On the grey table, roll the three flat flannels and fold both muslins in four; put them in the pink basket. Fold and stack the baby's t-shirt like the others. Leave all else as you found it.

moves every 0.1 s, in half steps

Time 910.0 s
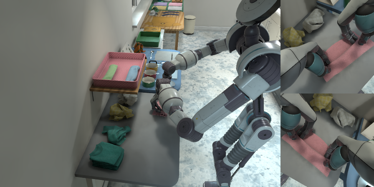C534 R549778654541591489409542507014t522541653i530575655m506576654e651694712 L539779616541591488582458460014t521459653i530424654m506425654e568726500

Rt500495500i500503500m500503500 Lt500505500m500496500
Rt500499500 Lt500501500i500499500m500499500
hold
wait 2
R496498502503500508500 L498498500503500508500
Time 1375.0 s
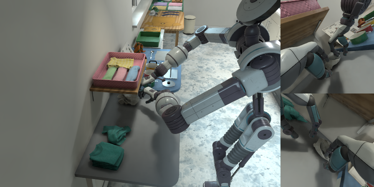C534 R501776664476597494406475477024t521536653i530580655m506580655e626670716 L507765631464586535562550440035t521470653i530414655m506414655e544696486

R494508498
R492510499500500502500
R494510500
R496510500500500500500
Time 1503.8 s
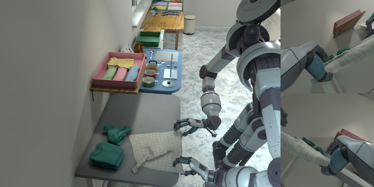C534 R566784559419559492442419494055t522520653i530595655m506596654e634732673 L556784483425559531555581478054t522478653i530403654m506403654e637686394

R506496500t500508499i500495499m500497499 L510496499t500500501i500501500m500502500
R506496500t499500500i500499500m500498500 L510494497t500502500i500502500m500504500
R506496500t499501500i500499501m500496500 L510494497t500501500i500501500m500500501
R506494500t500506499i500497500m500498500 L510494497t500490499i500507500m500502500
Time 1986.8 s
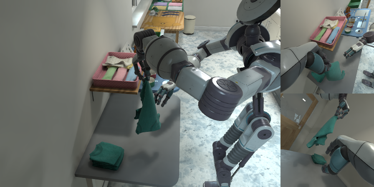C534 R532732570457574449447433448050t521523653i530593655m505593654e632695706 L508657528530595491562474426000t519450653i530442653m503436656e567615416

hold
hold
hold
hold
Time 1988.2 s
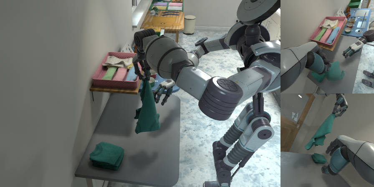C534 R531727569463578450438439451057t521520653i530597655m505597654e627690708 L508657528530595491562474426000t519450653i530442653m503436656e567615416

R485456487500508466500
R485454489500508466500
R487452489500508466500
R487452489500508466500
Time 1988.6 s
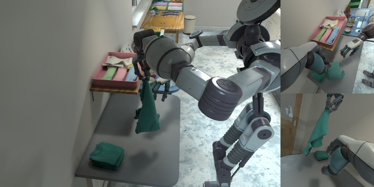C534 R529719567480585451422455455059t521518653i530598655m505598654e613676709 L508657528530595491562474426000t519450653i530442653m503436656e566615416

R485452489500508466500 L502500500
R483454489500508466500
R481456487500510466500
R479456487496512470500
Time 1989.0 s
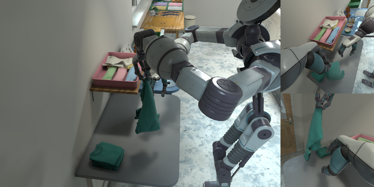C534 R526710565497587451411475461059t521518653i530598655m505598654e602664707 L508657527530595491562474426000t519450653i530442653m503436656e567615416

R477458486490514475500
R475462486486514477500
R473460486487516479500
R473460484487516479500
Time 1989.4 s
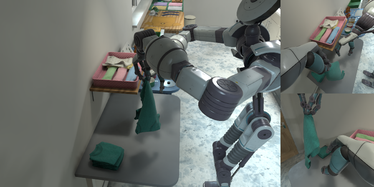C534 R521701561506582443405488473059t521518653i530598655m505598654e596661704 L508657528530595491562474426000t519450653i530442653m503436656e567615416

R473462482487516479500
R471464484487516479500
R473464484486516477500
R473462484486516477500
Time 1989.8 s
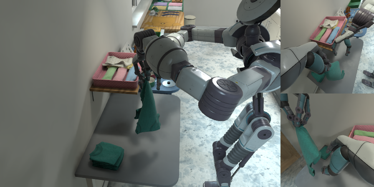C534 R516693558512575434401502484059t521518653i530598655m505598654e591660700 L508657527530595491562474426000t519450653i530442653m503436656e567615416

R477464484489514479500
R483478489493510488500
R494492496498504496500
hold
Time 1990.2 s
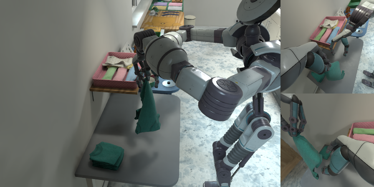C534 R513690556514571431401509490059t521518653i530598655m505598654e588659698 L508657527530595491562474426000t519450653i530442653m503436656e567615416

hold
hold
R500500500
L500500500500502500500
L498500498502508500500
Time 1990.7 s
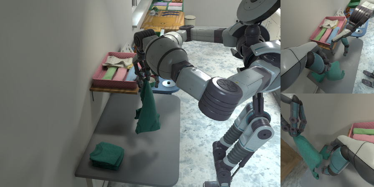C534 R513689556513571431401508490059t521518653i530598655m505598654e588659698 L508657527530595491562474426000t519450653i530442653m503436656e567615416

L498500498502516502500
L498500496504520504500e502502498
Re498492502 L500498498504520504500
L500498496504520504500
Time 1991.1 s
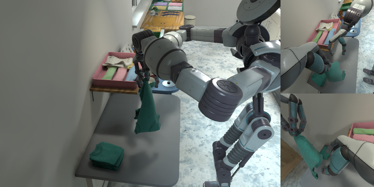C534 R513689556513571431401508490059t521518653i530598655m505598654e588659698 L508657527526596490552477417000t519450653i530442653m503436656e567616416

L500500496504522502500
L498500496504522502500
L498500498504522504500
L500498498502522504500
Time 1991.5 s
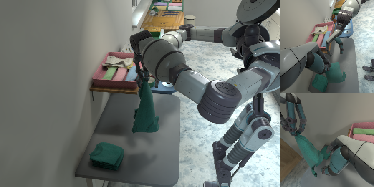C534 R513689556513571431401508490059t521518653i530598655m505598654e588658698 L508657526522597489538481410000t519450653i530442653m503436656e566618416

L500498498502522502500
L500498496504522502500
L500500496504522504500
L500500496504520504500e500500500
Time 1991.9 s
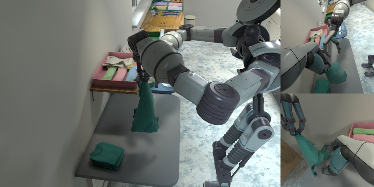C534 R513689556513571431401508490059t521518653i530598655m505598654e588658698 L507657525518598488524484404000t519450653i530442653m503436656e565619416

L500500498504520504500
L500500498504522502500
L500500496502522502500
L498500496502522504500
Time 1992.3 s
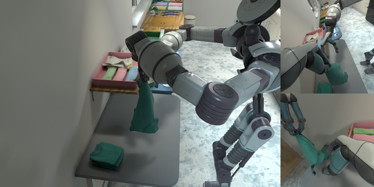C534 R513689556513571431401508490059t521518653i530598655m505598654e588658698 L507657525514598488510487401000t519450653i530442653m503436656e565620417

L498498496504522504500
L500500498504522502500
L500500496502520502500
L500500498502522504500
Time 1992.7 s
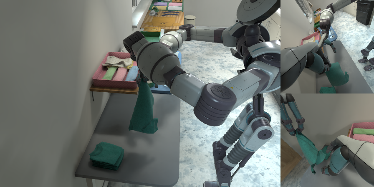C534 R513689556513571431401508490059t521518653i530598655m505598654e588658698 L507657524510599489495489401000t519450653i530442653m503436656e563622418

L500498498504522504500
L500498498502514502500
L500500498500506500500
hold
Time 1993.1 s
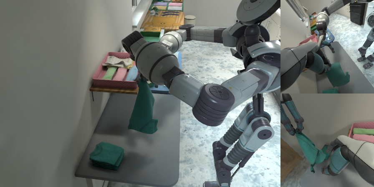C534 R513689556513571431401508490059t521518653i530598655m505598654e588658698 L507656524508599490486491401000t519449653i530442653m503436656e563623418

hold
hold
hold
hold
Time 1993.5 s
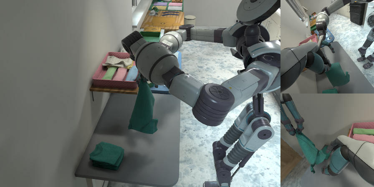C534 R513689556513571431401508490059t521518653i530598655m505598654e588658698 L507656524508599490486491401000t519449653i530442653m503436656e563623419

hold
hold
hold
hold
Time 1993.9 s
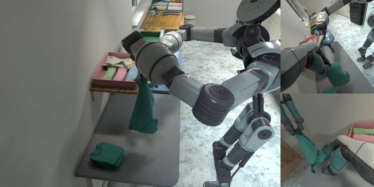C534 R513689556513571431401508490059t521518653i530598655m505598654e588658698 L507656524508599490486491401000t519449653i530442653m503436656e563623419

hold
hold
hold
hold
hold
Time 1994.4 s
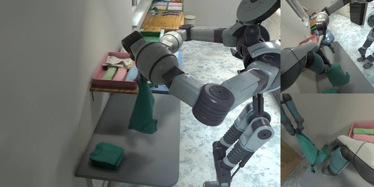C534 R513689556513571431401508490059t521518653i530598655m505598654e588658698 L507656524508599490486491401000t519449653i530442653m503436656e563623419

R500502500 L502502498500502502500
R504510496498496500500 L509510491500510502500e508500493
R507518491498490500500 L519520483500518504500e511504489
R509524487498486502500 L523526478500522504500
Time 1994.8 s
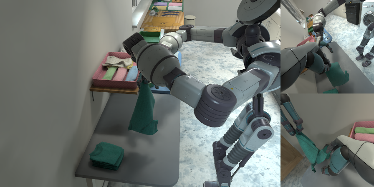C534 R514692555516570431401508485059t521518653i530598655m505598654e588659698 L509659522505599489478490403000t519449653i530442653m503436656e564623417

R509526487498486502500 L525528478498522504500
R507524487498488500500 L523526478498524504500
R507524489498488500500 L523524478498524504500
R509526489498488500500 L523526478500524504500
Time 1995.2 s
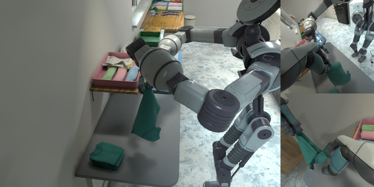C534 R516697552522570432403507476059t521518653i530598655m505598654e587661697 L513665517500599488463489408000t519449653i530442653m503436656e566626414

R509526489498488502500 L525526478498522504500
R509524487496486502500 L525526478498522504500
R509524487496486500500 L525528478498524504500
R509526487498488500500 L523526478498524504500e513504487
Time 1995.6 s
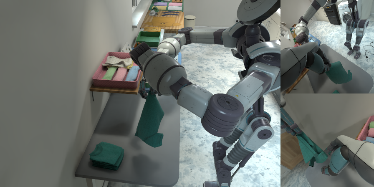C534 R518702550528568432406506467059t521518653i530598655m505598654e587664695 L518670513494599488448487415000t519449653i530442653m503436656e569629412

R507526483498488500500e489508489 L523526478498524504500
R507528479498486500500 L523524480500522502500
R504524478496488502500 L523524482500524502500
R504530476498488500500 L521526483500524502500
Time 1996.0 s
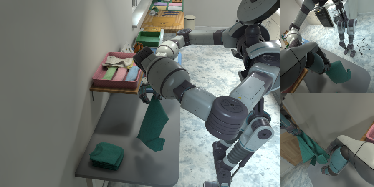C534 R520708546533567434409504459059t521518653i530598655m505598654e584666693 L523675509490599490435486425000t519449653i530442653m503436656e572630409

R504530474496488500500 L521526485500524502500
R500526472496488502500 L521522485502522504500
R502530474496488502500 L521524485502522504500
R504530472496488500500 L523524484500522502500
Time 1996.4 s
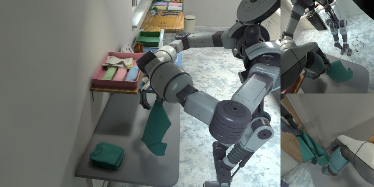C534 R521713540538566436413502451059t521518653i530598655m505598654e582672688 L527680506486599493425485436000t519449653i530442653m503436656e575632407

R504528472496488500500 L523524484500524502500
R502530472498488500500 L521524485500524502500
R502528472498488502500 L521524485502524504500
R502528472496488502500 L521524485500522502500
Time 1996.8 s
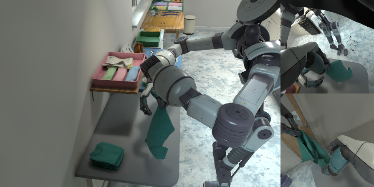C534 R522719534544565438418501443059t521518653i530598655m505598654e579678682 L531685503483598497415483450000t519449653i530442653m503436656e578634405

R504528474496490500500e490526475 L519522485500522502500
R501518484498494500500 L513514491500514502500
hold
hold
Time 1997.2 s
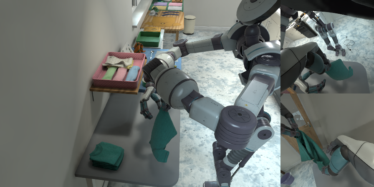C534 R522722531546564439420500440059t521518653i530598655m505598654e578681678 L533688501481598498412483456000t519449653i530442653m503436656e579635404

hold
hold
hold
hold
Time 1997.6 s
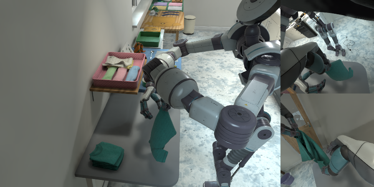C534 R522722532546564439420500440059t521518653i530598655m505598654e578681679 L533688501482598498412483456000t519449653i530442653m503436656e579635404

hold
hold
hold
hold
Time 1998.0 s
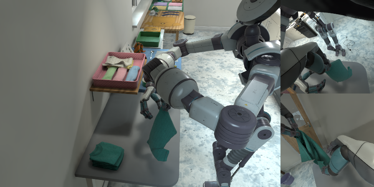C534 R522722532546564439420500440059t521518653i530598655m505598654e578681679 L533688501482598498412483456000t519449653i530442653m503436656e579635404

hold
hold
hold
hold
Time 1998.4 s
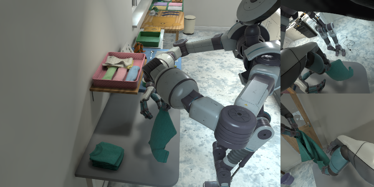C534 R522722532546564439420500440059t521518653i530598655m505598654e578681679 L533688501482598498412483456000t519449653i530442653m503436656e579635404

hold
hold
hold
hold
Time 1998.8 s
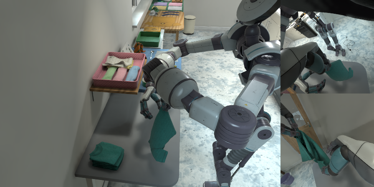C534 R522722532546564439420500440059t521518653i530598655m505598654e578681679 L533688501482598498412483456000t519449653i530442653m503436656e579635404

hold
hold
hold
hold
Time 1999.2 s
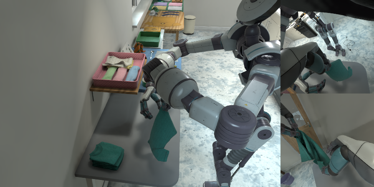C534 R522722532546564439420500440059t521518653i530598655m505598654e578681679 L533688501482598498412483456000t519449653i530442653m503436656e579635404

hold
hold
hold
hold
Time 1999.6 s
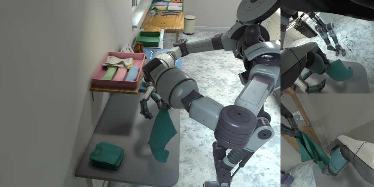C534 R522722532546564439420500440059t521518653i530598655m505598654e578681679 L533688501482598498412483456000t519449653i530442653m503436656e579635404

hold
hold
hold
hold
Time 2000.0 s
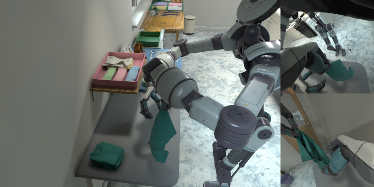C534 R522722532546564439420500440059t521518653i530598655m505598654e578681679 L533688501482598498412483456000t519449653i530442653m503436656e579635404

hold
hold
hold
hold
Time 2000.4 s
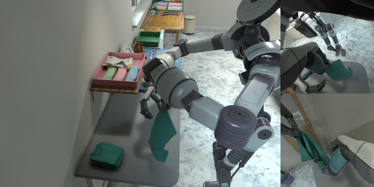C534 R522722532546564439420500440059t521518653i530598655m505598654e578681679 L533688501482598498412483456000t519449653i530442653m503436656e579635404

hold
hold
R505498488498494498500t500505500i500497500m500497500
R510498475496490496500t500508500i500493500m500494500
R512498465496486496500t500506500i500491500m500491500
